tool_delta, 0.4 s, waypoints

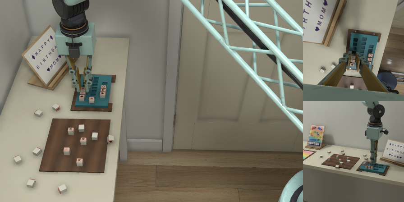R -236 986 1089, 0 100 0, 100 0 -2, 17. Base. Camera 1035, 1 70 71, 100 -1 0

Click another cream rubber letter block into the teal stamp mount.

R500501503500500500492 B500500500
